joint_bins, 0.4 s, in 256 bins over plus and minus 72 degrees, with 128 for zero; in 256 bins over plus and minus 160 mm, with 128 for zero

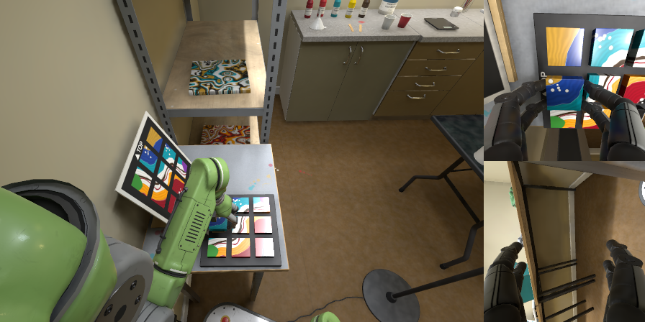R joints 0 -34 49 21 118 129 124, -14 -262 668, -90 -26 -36, 35 10 -93, 126, tips 18 -74 147, 18 74 147, -18 74 147, -18 -74 147. L joints 0 -57 86 79 128 138 -122, 352 199 909, 0 0 -100, 35 -94 0, 52, tips 18 34 146, 18 -34 146, -18 -34 146, -18 34 146. Torso joints 735. Base. Head 20 51. Camera 102 26 1577, 59 22 -78, 35 -94 0

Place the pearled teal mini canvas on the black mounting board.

128 128 128 128 128 128 128 255 128 128 128 128 128 128 128 128 128 128 128 128 128 129 128 127 128 128 128 76 128 128 128 128 128 128 128 128 128 128 128 128 128 128 128 128 128 128
